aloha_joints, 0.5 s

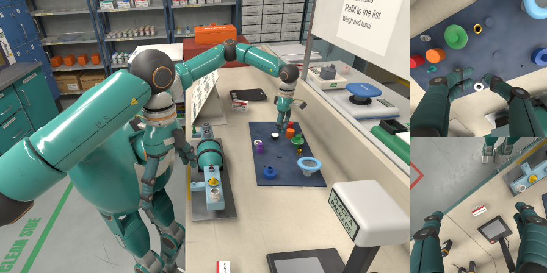R joints 104 70 -52 104 116 -114 -24, 384 -214 325, 0 0 -100, 0 100 0, 126, tips 0 -75 146, 12 74 147, -12 74 147. L joints 95 90 -90 93 -75 82 -69, 446 440 122, -2 0 -100, -1 -100 0, 17, tips 0 17 145, 12 -16 147, -12 -17 147. Torso joints 482. Base. Camera 671 -517 694, -45 71 -54, 86 51 -5
[1.662, 1.574, -1.578, 1.629, -1.304, 1.423, -1.209, 0.13, 0.000, 0.017, 0.145, 0.012, -0.016, 0.147, -0.012, -0.017, 0.147, 1.810, 1.214, -0.914, 1.811, 2.020, -1.998, -0.419, 1.00, 0.000, -0.075, 0.146, 0.012, 0.074, 0.147, -0.012, 0.074, 0.147, 0.482, 0.000, 0.000, 0.000]

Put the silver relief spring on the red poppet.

[1.591, 1.448, -1.626, 1.118, -1.246, 1.407, -1.730, 0.13, 0.000, 0.017, 0.145, 0.012, -0.017, 0.147, -0.012, -0.017, 0.146, 1.819, 1.217, -0.910, 1.814, 2.024, -2.002, -0.415, 1.00, 0.000, -0.075, 0.146, 0.012, 0.074, 0.147, -0.012, 0.074, 0.147, 0.481, 0.000, 0.000, 0.000]
